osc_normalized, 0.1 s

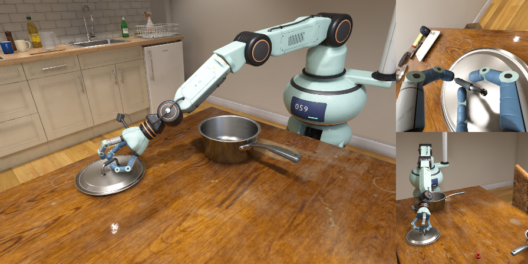R 820 -298 51, 79 -37 -49, -57 -12 -82, 30, tips 0 -24 132, 19 11 132, -20 11 132. Camera 1076 390 480, -62 -64 -45, -71 70 -3

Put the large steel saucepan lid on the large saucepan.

[0.000, 0.000, 0.000, 0.000, 0.000, 0.000, 0.66, 0.000, 0.000, 0.000, -0.020, -0.007, 0.000, 0.000, 0.000, 0.000]
